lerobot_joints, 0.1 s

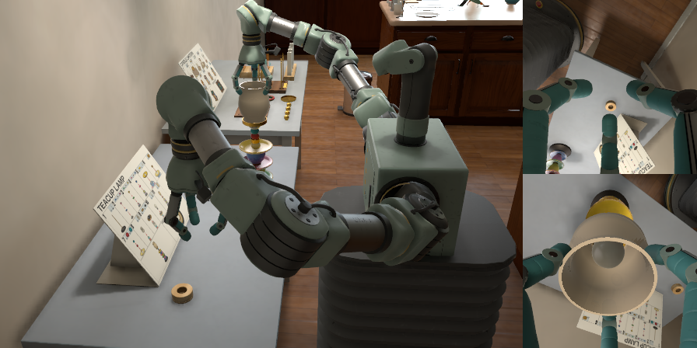R joints 142 61 -128 60 -128 139 30, 440 -581 1182, 0 0 -100, -2 100 0, 81, tips 0 -51 146, 41 23 146, -41 23 146. L joints 124 48 -90 97 -120 144 53, 437 273 1199, 0 0 -100, 57 82 0, 41, tips 0 28 146, 25 -15 146, -25 -15 146. Torso joints 353. Base. Camera 228 1015 1704, 11 -88 -47, -99 -11 -3
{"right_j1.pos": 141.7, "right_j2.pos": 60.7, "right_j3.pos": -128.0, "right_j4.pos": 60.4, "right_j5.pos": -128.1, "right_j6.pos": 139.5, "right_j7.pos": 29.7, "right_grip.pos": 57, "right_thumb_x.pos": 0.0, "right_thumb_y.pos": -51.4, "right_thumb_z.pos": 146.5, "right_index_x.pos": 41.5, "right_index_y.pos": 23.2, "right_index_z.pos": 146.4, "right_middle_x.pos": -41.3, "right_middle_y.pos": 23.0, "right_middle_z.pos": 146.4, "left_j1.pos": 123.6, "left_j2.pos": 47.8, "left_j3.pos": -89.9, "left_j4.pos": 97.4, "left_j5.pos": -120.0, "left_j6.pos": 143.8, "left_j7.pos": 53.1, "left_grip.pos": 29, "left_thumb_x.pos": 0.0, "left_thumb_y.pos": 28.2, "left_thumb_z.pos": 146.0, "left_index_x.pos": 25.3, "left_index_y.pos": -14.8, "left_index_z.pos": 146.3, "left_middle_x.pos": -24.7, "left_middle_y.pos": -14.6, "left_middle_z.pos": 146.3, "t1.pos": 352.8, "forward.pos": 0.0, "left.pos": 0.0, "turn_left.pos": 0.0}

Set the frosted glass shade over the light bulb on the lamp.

{"right_j1.pos": 141.5, "right_j2.pos": 61.0, "right_j3.pos": -127.7, "right_j4.pos": 60.8, "right_j5.pos": -128.1, "right_j6.pos": 139.2, "right_j7.pos": 30.1, "right_grip.pos": 47, "right_thumb_x.pos": 0.0, "right_thumb_y.pos": -45.5, "right_thumb_z.pos": 145.9, "right_index_x.pos": 27.9, "right_index_y.pos": 17.7, "right_index_z.pos": 144.4, "right_middle_x.pos": -27.4, "right_middle_y.pos": 18.9, "right_middle_z.pos": 144.4, "left_j1.pos": 123.6, "left_j2.pos": 47.9, "left_j3.pos": -89.9, "left_j4.pos": 97.5, "left_j5.pos": -120.0, "left_j6.pos": 143.8, "left_j7.pos": 53.1, "left_grip.pos": 29, "left_thumb_x.pos": 0.0, "left_thumb_y.pos": 28.0, "left_thumb_z.pos": 145.9, "left_index_x.pos": 25.3, "left_index_y.pos": -14.9, "left_index_z.pos": 146.2, "left_middle_x.pos": -24.8, "left_middle_y.pos": -14.8, "left_middle_z.pos": 146.2, "t1.pos": 352.8, "forward.pos": 0.0, "left.pos": 0.1, "turn_left.pos": 0.0}
